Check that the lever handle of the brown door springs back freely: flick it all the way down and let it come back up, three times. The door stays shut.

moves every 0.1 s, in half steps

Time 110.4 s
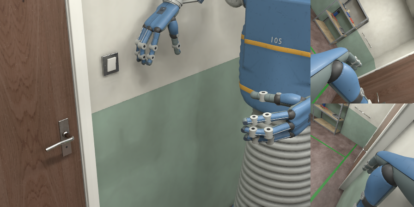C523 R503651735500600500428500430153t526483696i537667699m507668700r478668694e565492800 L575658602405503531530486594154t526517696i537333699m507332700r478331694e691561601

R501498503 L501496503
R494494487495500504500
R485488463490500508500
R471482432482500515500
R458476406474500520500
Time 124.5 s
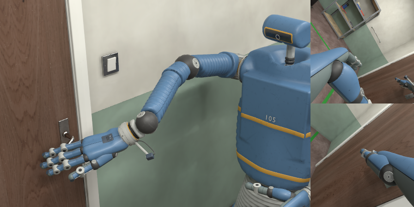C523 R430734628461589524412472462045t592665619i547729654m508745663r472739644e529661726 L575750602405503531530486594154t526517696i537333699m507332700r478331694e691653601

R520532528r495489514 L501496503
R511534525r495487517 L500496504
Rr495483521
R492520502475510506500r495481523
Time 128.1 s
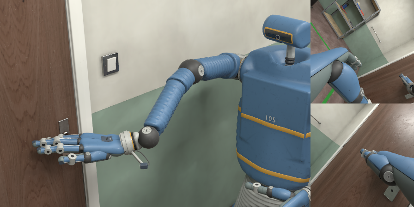C523 R414723614429570492431429485045t592665619i547729654m508745663r467712674e534666721 L575750602405503531530486594154t526517696i537333699m507332700r478331694e691653601

R552424470r500508493
R599428486r502517484 L503496502
R627444494r502516484
R643466498r502511488e548436493
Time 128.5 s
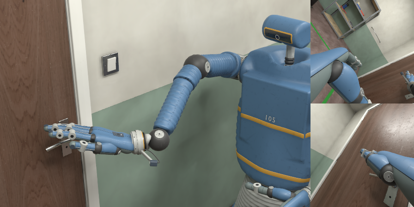C523 R425712609423561481439421494045t592665619i547729654m508745663r468727660e541657719 L575750602405502531530486594154t526517696i537333699m507332700r478331694e691653601

R643480501e536450498
R634488500e520468502
R612490499e512482503
R574494500 L501496503
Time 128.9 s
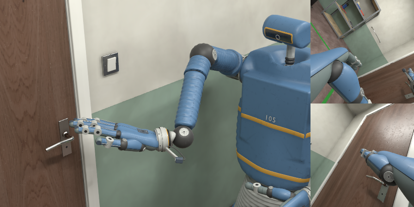C523 R446710609422560481440420494045t592665619i547729654m508745663r469731655e546647720 L575750602405503531531486594154t526517696i537333699m507332700r478331694e691654601

hold
hold
hold
hold
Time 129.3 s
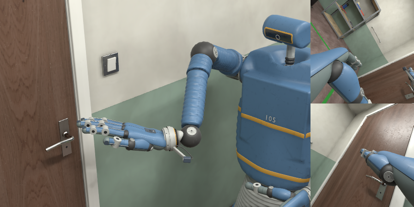C523 R451710609423561482439421494045t592665619i547729654m508745663r469731655e547646721 L575750602405503531530486594154t526517696i537333699m507332700r478331694e691653601

hold
hold
hold
R502496501
hold
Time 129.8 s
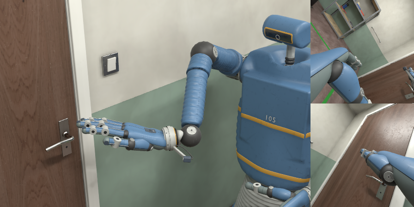C523 R451709608423561482439421494045t592665619i547729654m508745663r469731655e547646721 L575750602405503531530486594154t526517696i537333699m507332700r478331694e691653601

hold
hold
hold
hold
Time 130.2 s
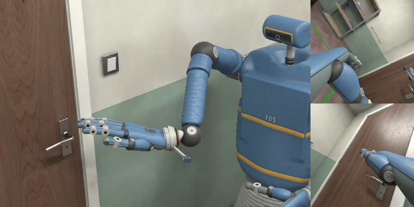C523 R451709608423561482439421494045t592665619i547729654m508745663r469731655e547646721 L575750602405503531530486594154t526517696i537333699m507332700r478331694e691653601

hold
hold
hold
hold
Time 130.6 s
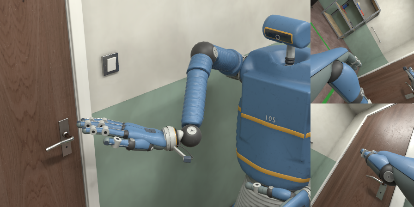C523 R451709608423561482439421494045t592665619i547729654m508745663r469731655e547646721 L575750602405503531530486594154t526517696i537333699m507332700r478331694e691653601

done
